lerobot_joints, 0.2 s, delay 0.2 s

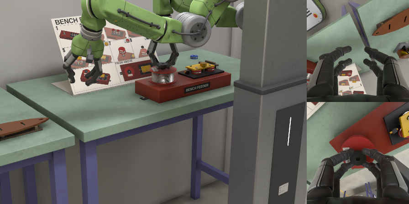R joints -49 -23 71 63 124 143 -67, 328 93 116, 0 0 -100, -50 -86 0, 17, tips 19 -16 145, 18 17 145, -18 16 145, -18 -16 145. L joints 78 -48 77 86 154 134 -56, 243 481 157, 41 4 -91, 42 88 22, 30, tips 18 23 146, 18 -23 146, -18 -23 147, -18 23 147. Torso joints 799. Base. Camera -1003 1163 569, 75 -58 -33, -61 -79 0
{"right_j1.pos": -49.3, "right_j2.pos": -23.2, "right_j3.pos": 71.1, "right_j4.pos": 62.7, "right_j5.pos": 123.8, "right_j6.pos": 143.4, "right_j7.pos": -66.9, "right_grip.pos": 13, "right_thumb_x.pos": 19.2, "right_thumb_y.pos": -15.9, "right_thumb_z.pos": 144.6, "right_index_x.pos": 18.4, "right_index_y.pos": 17.1, "right_index_z.pos": 144.7, "right_middle_x.pos": -18.4, "right_middle_y.pos": 16.3, "right_middle_z.pos": 144.8, "right_ring_x.pos": -18.4, "right_ring_y.pos": -16.4, "right_ring_z.pos": 144.8, "left_j1.pos": 77.6, "left_j2.pos": -48.3, "left_j3.pos": 77.0, "left_j4.pos": 85.8, "left_j5.pos": 154.4, "left_j6.pos": 133.7, "left_j7.pos": -56.4, "left_grip.pos": 24, "left_thumb_x.pos": 18.5, "left_thumb_y.pos": 22.9, "left_thumb_z.pos": 146.1, "left_index_x.pos": 18.4, "left_index_y.pos": -23.3, "left_index_z.pos": 146.2, "left_middle_x.pos": -18.4, "left_middle_y.pos": -23.0, "left_middle_z.pos": 146.7, "left_ring_x.pos": -18.4, "left_ring_y.pos": 23.0, "left_ring_z.pos": 146.8, "t1.pos": 798.9, "forward.pos": 0.0, "left.pos": 0.0, "turn_left.pos": 0.0}

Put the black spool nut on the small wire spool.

{"right_j1.pos": -49.4, "right_j2.pos": -18.4, "right_j3.pos": 61.7, "right_j4.pos": 70.3, "right_j5.pos": 117.3, "right_j6.pos": 151.0, "right_j7.pos": -23.8, "right_grip.pos": 1, "right_thumb_x.pos": 17.2, "right_thumb_y.pos": 8.2, "right_thumb_z.pos": 131.6, "right_index_x.pos": 22.4, "right_index_y.pos": -20.0, "right_index_z.pos": 122.7, "right_middle_x.pos": -14.4, "right_middle_y.pos": -18.8, "right_middle_z.pos": 125.8, "right_ring_x.pos": -14.4, "right_ring_y.pos": 20.6, "right_ring_z.pos": 121.8, "left_j1.pos": 77.5, "left_j2.pos": -48.3, "left_j3.pos": 77.0, "left_j4.pos": 85.8, "left_j5.pos": 154.4, "left_j6.pos": 133.7, "left_j7.pos": -56.4, "left_grip.pos": 24, "left_thumb_x.pos": 18.5, "left_thumb_y.pos": 22.9, "left_thumb_z.pos": 146.1, "left_index_x.pos": 18.4, "left_index_y.pos": -22.6, "left_index_z.pos": 146.2, "left_middle_x.pos": -18.4, "left_middle_y.pos": -22.3, "left_middle_z.pos": 146.2, "left_ring_x.pos": -18.4, "left_ring_y.pos": 23.1, "left_ring_z.pos": 146.9, "t1.pos": 798.9, "forward.pos": 0.1, "left.pos": 0.0, "turn_left.pos": 0.0}
